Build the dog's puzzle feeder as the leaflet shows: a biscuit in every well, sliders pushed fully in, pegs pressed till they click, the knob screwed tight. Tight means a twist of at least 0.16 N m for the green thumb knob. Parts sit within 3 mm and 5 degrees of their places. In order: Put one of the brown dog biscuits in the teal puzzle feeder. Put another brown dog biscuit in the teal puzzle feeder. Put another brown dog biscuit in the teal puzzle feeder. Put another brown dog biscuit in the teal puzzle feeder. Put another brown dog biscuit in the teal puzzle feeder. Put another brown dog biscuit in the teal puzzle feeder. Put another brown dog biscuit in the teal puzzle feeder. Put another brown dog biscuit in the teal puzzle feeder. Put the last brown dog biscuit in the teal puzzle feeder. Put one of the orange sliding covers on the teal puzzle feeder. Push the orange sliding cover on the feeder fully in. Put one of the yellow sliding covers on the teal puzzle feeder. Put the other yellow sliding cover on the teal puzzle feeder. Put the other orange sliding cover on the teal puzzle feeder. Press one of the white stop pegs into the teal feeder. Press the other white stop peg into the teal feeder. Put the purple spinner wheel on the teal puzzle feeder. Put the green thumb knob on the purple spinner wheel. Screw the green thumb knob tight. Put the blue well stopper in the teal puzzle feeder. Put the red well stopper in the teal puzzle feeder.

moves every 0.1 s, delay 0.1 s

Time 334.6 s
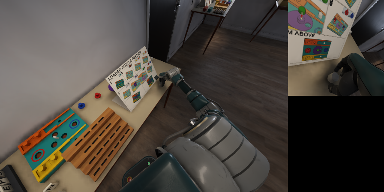C555 R538662397499600500479500598020t515523624i515571625m506544574r490540566l479539559e579608298 E466554

Rt500505500i500494500
Rt500505500i500494500
Ri500495500
Rt500501499i500497499
Rt500505498i501494498m500500499r500500499l500500499
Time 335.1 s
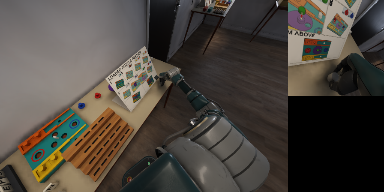C555 R538662397500600500479500598011t516528625i515565626m506544574r490540566l479539559e579608298 E466554

Rt500510497i501490497m500500497r500500497l500500497
Rt500513497i501489497
Rt501512497m500500497r500500497l501500497
Rm500500497r500500497l501501498
Rm500500497r500500497l501501498
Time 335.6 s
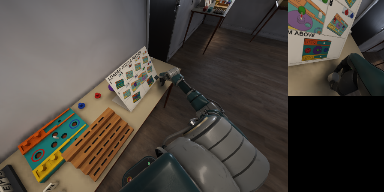C555 R538662397500600500479500598010t515529624i515564625m507544571r490540563l479539556e579608298 E466554

Ri502489497m500500497r500500497l500500498
R499498498
R498492497m500500497r500501497l500500498
R495484494500499500500
R487477485500494500500m500500497l500501498
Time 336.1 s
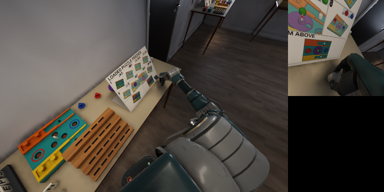C555 R538661396499600500479500598010t515529624i516564625m507544568r490540559l479540553e579608298 E466554

R479474476500489500500m500500497r499501498
R474473471500485500500
R472474470500482500500
R473476471500481500500m500501499r500502499l500501500
R474477471499481500500
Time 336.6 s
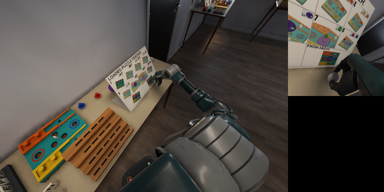C555 R527648385500600501459499591010t515529624i516564625m507544563r490541556l478541551e586604296 E466554

R475478472499481500500
R475479473500481500500
R474480473500481500500
R473480473500482500500
R471482472499482500500
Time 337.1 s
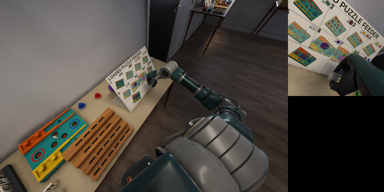C555 R513636370500600501430500571010t515529624i516564625m507545563r490543556l478542551e590598297 E466554

R468483471499481500500
R465484469500481500500
R461485468500482501500
R458487467499484501500
R457489466499485500500
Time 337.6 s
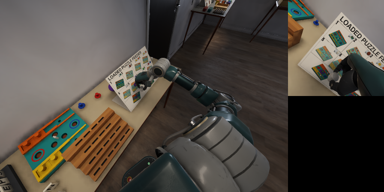C555 R496628354500600501410500543010t515529624i516564625m507545563r490543556l478542551e586597303 E466554

R456491466500484500500
R456493467500483500500
R456495468500482500500e462515512
R457496470500482500500
R458497471499482500500
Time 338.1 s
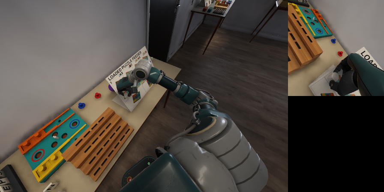C555 R472623337501600501401501513010t515529624i516564625m507545563r490543556l478542551e568604311 E466554

R459498472499481501500
R459500472500481501500
R459500472500482500500
R458501472500482500500t502511497
R457502471500482500500
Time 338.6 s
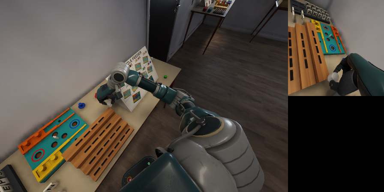C555 R450623322501600500402501478010t515529624i516564625m507545563r490543556l478542551e546607316 E465554

R456503470500482500500
R456504469500483501500
R455506468500484501500
R456508467500485500500
R457512467500486500500
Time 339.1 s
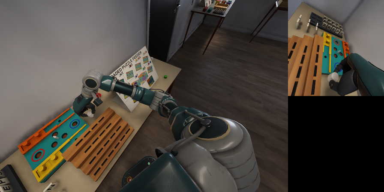C555 R427625306501600500415501447010t516529624i516564625m507545563r490543556l478542551e520607316 E466554

R459517467500487501500
R465526469500487501500
R472534471500486501500
R478538474500488501500
R484538477500490500500
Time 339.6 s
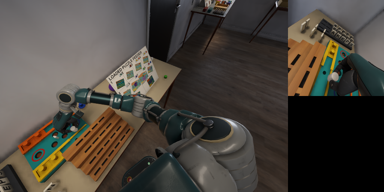C555 R407637290501600500432500427010t516530624i516564625m507545563r490543556l478542551e500606308 E466554

R490531484500494500500
R495521491e496499498
R499510497e500497504
hold
hold
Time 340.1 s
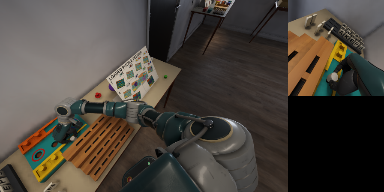C555 R402651283501600500439501421010t516530624i516564625m507545563r490543556l478542551e494607303 E466554

R500499498
hold
hold
R500501500
R499502500501500501500
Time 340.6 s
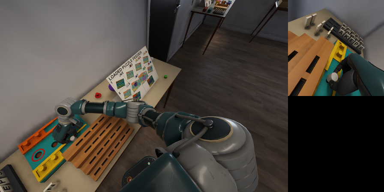C555 R402651282501600500439500421010t516530624i516564625m507545563r490543556l478542551e495607303 E466554

R498503500
R499504500
R500505499
R500505499
R500504499
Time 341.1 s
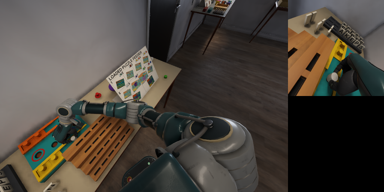C555 R401653283500600501439500421010t516530624i516564625m507545563r490543556l478542551e494607302 E466554

R500504499e499497502
R500505499e500496504
R500500499e499501499
hold
hold
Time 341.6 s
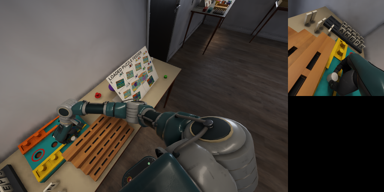C555 R401654283500600501439500421010t516530624i516564625m507545563r490543556l478542551e494607303 E465554

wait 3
Rt501512497i502486496
R500501499t501521493i503478492m500500501r500500501
R501503499t502526490i504473489
R500504499t502527490
R500506499i503473488r500500499e500497502
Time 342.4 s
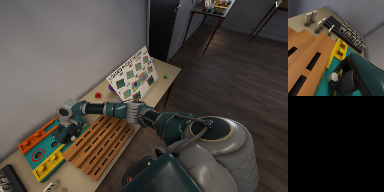C555 R401654283500600501439500421009t516530624i515563625m507545563r490543556l478542551e494607302 E466554

R501506499t506526490i497473487m500500499e500496504
R501506500t510525491e500496504
R501507500t512527490i503473488e500499502
R501508500i505475490
R501509499
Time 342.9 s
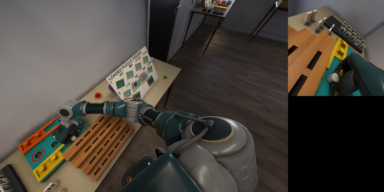C555 R400656283499600501439500421009t513529624i515562625m507545563r490543556l478542551e494606304 E465554

R501510499
R500509499
R500510499
Rt503528489
Rt501528489i505475489
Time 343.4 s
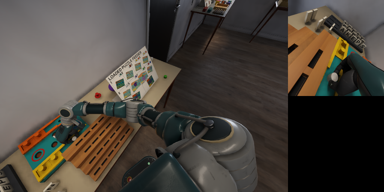C555 R400657283499600500439500421010t518529624i515562625m507545562r490543556l478542551e493606304 E466554

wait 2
R501505499
R501500499t500522493i503481493
Rt500508498i501493498
Rt500499500i500501500
Rt500499500
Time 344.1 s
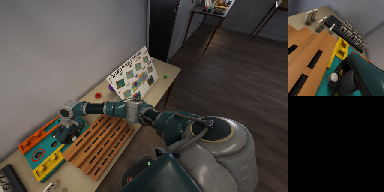C555 R401656283500600501439500421011t517528624i515562625m507545562r490543556l478542551e494606304 E466554

Rt500499500i500501500
Rt500498500i500502500
Rt500495500i500505500m500500502r500499501l500499501
Rt499496500i500507500r500499502l500500503
R500499499m500498507r500498506l500499504
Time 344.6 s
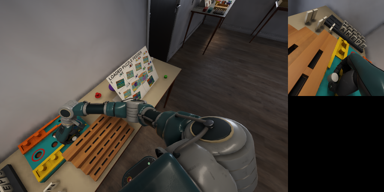C555 R401657283500600501439500421016t517524624i515565625m507545563r490543556l478541551e494606304 E466554

Rt499500500m499498508r500499504l501497504
R500498500m499499508r500497504l501498504
R501491500r500498503l501499504
R502481501500501500500t499500500i500501500r500500505
R505468504500503500500m500500502
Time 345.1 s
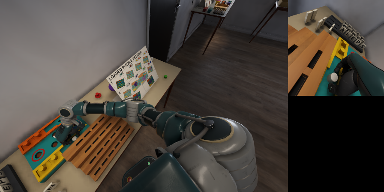C555 R401656283500600501439500421020t516522624i515571625m506543572r490539562l479539557e495606304 E465554

R510458508500504500500m500500501r500501501l500500501
R517456514500506500500r500501500
R524459518500508500500
R534469522500509499500
R541479526500510499500
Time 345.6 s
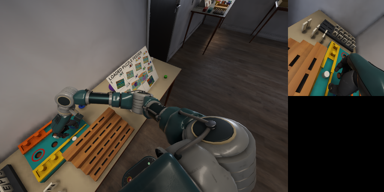C555 R408635289499600501432500427021t515522624i515572625m506543574r490540566l479539560e502602313 E466554

R545487527500513500500
R546492527500516500500
R545495525500518499500
R542498524500519499500e551498506
R541500524500519500500
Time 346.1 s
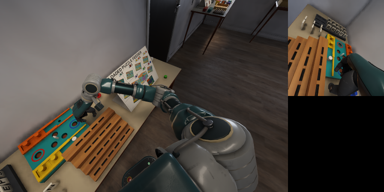C555 R429628303499600501417500445021t515522624i515572625m506543574r490541566l479539560e528603321 E466554

R541500524500518500500
R543500525500518499500
R544500526500518499500
R545501527500516500500
R546502528500514500500
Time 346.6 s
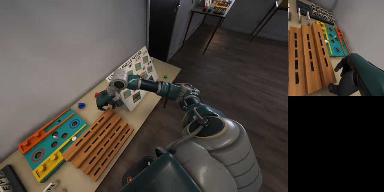C555 R452627317500600501403500477021t515522624i515572625m506543574r490541566l479539560e556600320 E466554

R547503529500512499500
R546503529500510499500
R543503528500508500500
R539503526500508500500
R529502519500506500500
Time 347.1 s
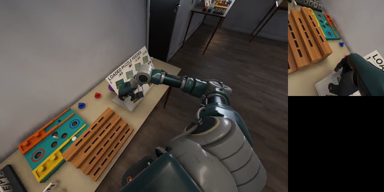C555 R479629335500600500400500502021t515522624i515572625m506543574r490541566l479539560e581588315 E466554

R519502512501503499500
R509501505501501499500
R502500501
hold
hold
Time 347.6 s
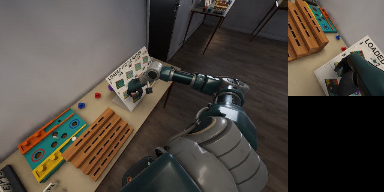C555 R488630341501600501400501508021t515522624i515572625m506543574r490541566l479539560e588582312 E466554

hold
hold
hold
R499500498
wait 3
B500499500
B501496501
B502491502
B503486503
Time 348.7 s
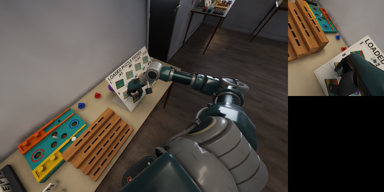C555 R488630341501600501400501508021t515522624i515572625m506543574r490541566l479539560e588582313 E466554

B504481504
B504477504
B505473505
B506470506
B507466507
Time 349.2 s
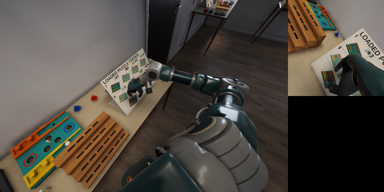C555 R488630341501600501400501508021t515522624i515572625m506543574r490541566l479539560e587582311 E466554

B508463508
B509459509
B509456509
B509454509
B510453510
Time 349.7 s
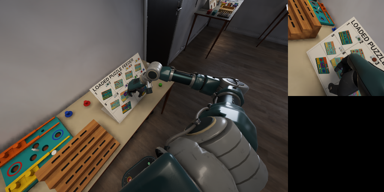C555 R488630341501600501400501508021t515522624i515572625m506543574r490541566l479539560e587582310 E466554

B511451510
B511450510
R500500499 B510449511
B510448511
B511448511
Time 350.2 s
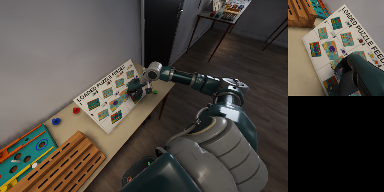C555 R488630341501600501400501508021t515522624i515572625m506543574r490541566l479539560e588582312 E466554

B511449510
B511451510
B510452510
B510454510
B509455509
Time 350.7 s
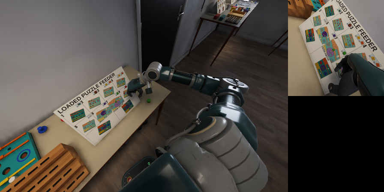C555 R488630341501600501400501508021t515522624i515572625m506543574r490541566l479539560e587582310 E466554

B508458508
B508461508
B508464508
B507468507
B505472506
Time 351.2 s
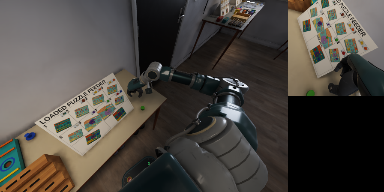C555 R488630341501600501400501508021t515522624i515572625m506543574r490541566l479539560e587582310 E465554

B505476505
B504480504
B503484503
B502488502
B501493501
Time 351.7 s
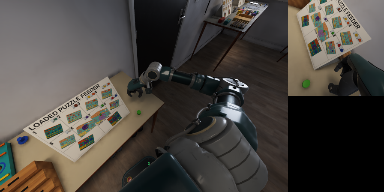C555 R488630341501600501400501508021t515522624i515572625m506543574r490541566l479539560e587582311 E465554

hold
hold
hold
hold
hold
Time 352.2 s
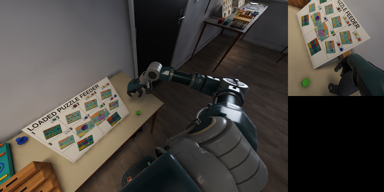C555 R488630341501600501400501508021t515522624i515572625m506543574r490541566l479539560e588582312 E466554

R498502506500502500500
R496504515500504501500
R492508528500508501500
R490511539500511500500
R489513544500514500500
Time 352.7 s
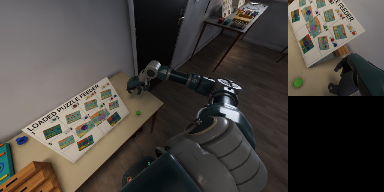C555 R486633351500600500401500517021t515522624i515572625m506543574r490541566l479539560e585585313 E465554

R489514547501516500500
R489514548501517500500
R489513549501518500500
R490513549501517500500
R490512549501516500500
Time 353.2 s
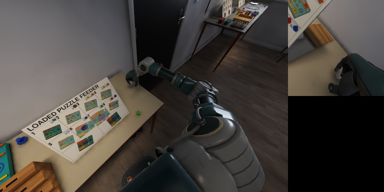C555 R480640374500600499409501543021t515522624i515572625m506543574r490541566l479539560e569594318 E466554

R492509546501516500500
R494507540501516500500
R496507528501512500500
R498507517501508500500
R499504508
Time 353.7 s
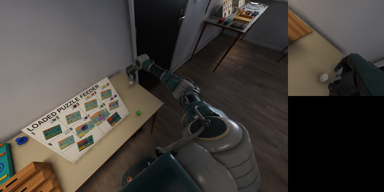C555 R476646398500600499425501566021t515522624i515572625m506543574r490541566l479539560e552596323 E466554

hold
hold
R500500498501500500500
hold
R500500498
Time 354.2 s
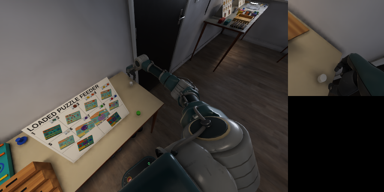C555 R476647400500600500427500568021t515522624i515572625m506543574r490541566l479539560e550597323 E466554

R498504497
R496511495
R495517493
R495520493
R496519495
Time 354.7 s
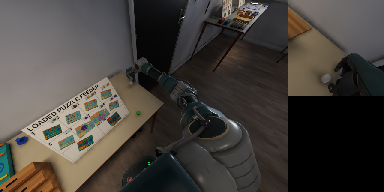C555 R475653398500600500427500568021t515522624i515572625m506543574r490541566l479539560e549598322 E466554

R498516497
R499513498
R500511498501500500500
R500506498
hold
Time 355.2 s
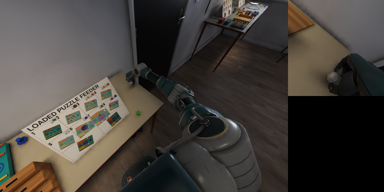C555 R474661397500600500427500568021t515522624i515572625m506543574r490541566l479539560e547601321 E466554

hold
Rt500502500i500499500
Rt500505500i500497500
hold
Rt500504500i500497500
Rt500504500i499497500
hold
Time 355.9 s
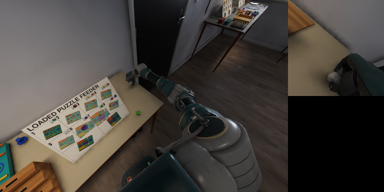C555 R474661397500600501427500568015t515527624i516570625m506543574r490541566l479539560e547602321 E466554

Rt500503500i500497500
Rt500503500i500496500
Rt500504500
Rt500501500i500499500
Rt500505499i501495499m500500499r500500499l500500499
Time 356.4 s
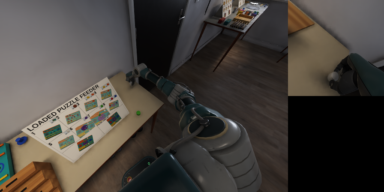C555 R474661397500600501427500568010t515530625i515567625m506543574r490541566l479539560e547602321 E466554

Rt501509497i502491498m500500497r500500497l501500497
Rt501510496i501490497
Rt501511497i501489497m500500497r500500497l501501497
Ri501489497m500500497r500500497l501500497
Rm500500497l500500498
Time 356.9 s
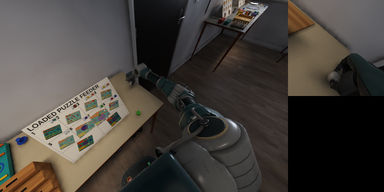C555 R474661397500600501427500568008t515531624i515566625m506543570r490541562l479539556e547602321 E466554

Rm500500497r500500497l500500498
R500498499
R499491498m500500497r499501497l500501498
R499481497
R497467493500501500500m500500497l500501498
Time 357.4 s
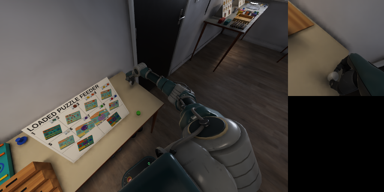C555 R474659397500600501427500568008t515531624i515566625m506543566r490541558l479540553e547601321 E466554

R494456489500502500500
R492450486500502500500m500501498r500501499l500501499
R492447486e507484509
R492446486499501500500
R492446486m500501500r500501499
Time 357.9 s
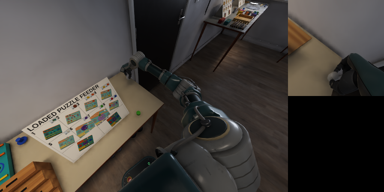C555 R471637392500600501428499570009t515531624i515566625m506544563r490542557l478541551e553596323 E465554

R492446486
R492446486
R492446485500501500500
R493447485
R493449486
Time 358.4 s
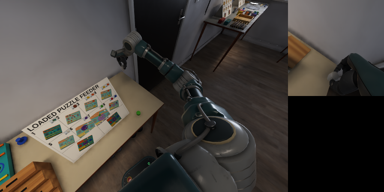C555 R467606384500600501430499571009t515531624i515566625m506545563r490543556l478541551e552588328 E466554

R493454488499500500500
R494465490
R496477493
R499488496
hold
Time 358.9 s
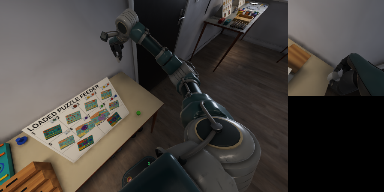C555 R464587380500600500430500571009t515531624i515566625m506545563r490543556l478541551e547580333 E466554

hold
hold
B500502501
B501507503
B502515506
B502524510
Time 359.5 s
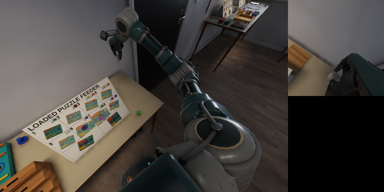C555 R464587380500600500430500571009t515531624i515566625m506545563r490543556l478541551e546580332 E465554

B503533514
B504540516
B504546519
B504551521
B505556524
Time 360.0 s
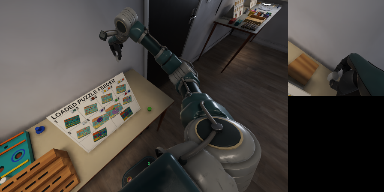C555 R464587379500600500430500571009t515531624i515566625m506545563r490543556l478541551e546580332 E465554

B505561525
B505565527
R499499498 B506568528
B506570529
B506571530
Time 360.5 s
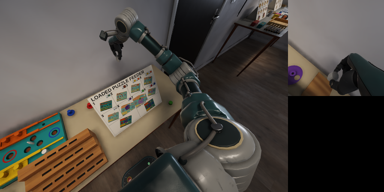C555 R464587380500600500430500571009t515531624i515566625m506545563r490543556l478541551e546580333 E465554

B505571530
B505569529
B505567528
B506565527
B506561526
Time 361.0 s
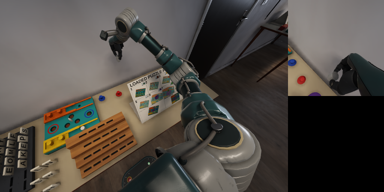C555 R464587380500600500430500571009t515531624i515566625m506545563r490543556l478541551e547580333 E466554

B505556524
B504551521
B504545518
B504538516
B503531513
